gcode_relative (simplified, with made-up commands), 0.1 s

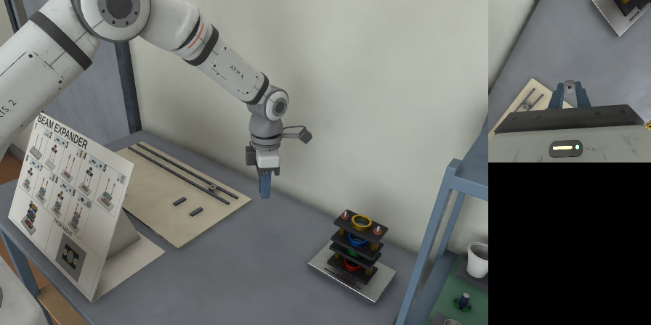R 675 -114 127, 0 0 -100, -69 -73 0, 22. Base. Camera 93 -557 629, 65 57 -51, 66 -75 0

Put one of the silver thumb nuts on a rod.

G91 G1 X1.2 Y-21.6 Z6.9 A0.1 B0.1 C-1.9 S0.0
